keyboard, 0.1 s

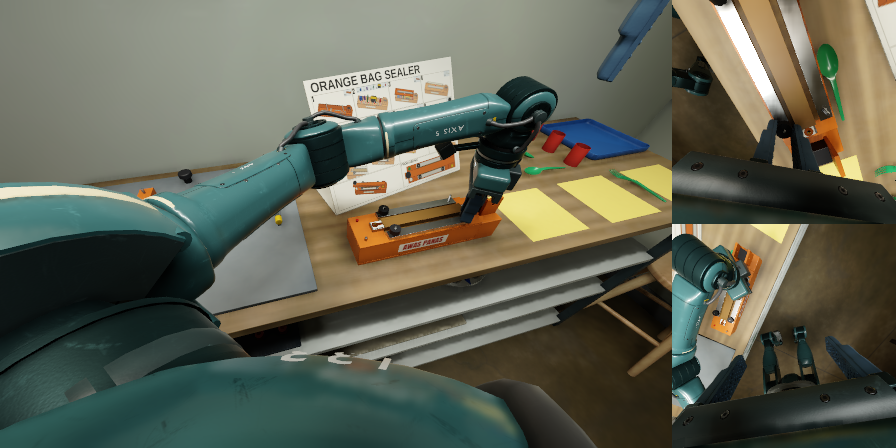R 270 55 198, 0 100 0, 82 0 -57, 110. L 264 351 375, 0 100 0, 37 0 93, 21. Base. Head 34 46. Camera 439, 0 72 70, 100 0 0

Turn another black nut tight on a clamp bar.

L> e8 x6
